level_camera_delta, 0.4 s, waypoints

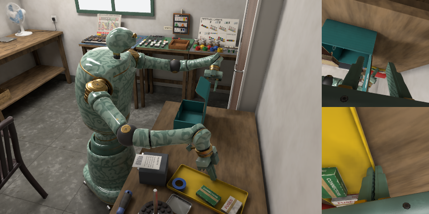R 220 773 668, 33 92 -22, 52 1 85, 2. L 306 669 1265, -23 66 -71, 96 3 -28, 40. Base. Camera 794, 0 53 85, 100 0 0

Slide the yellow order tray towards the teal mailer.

R513500587500480500498 L500500500 B500500500
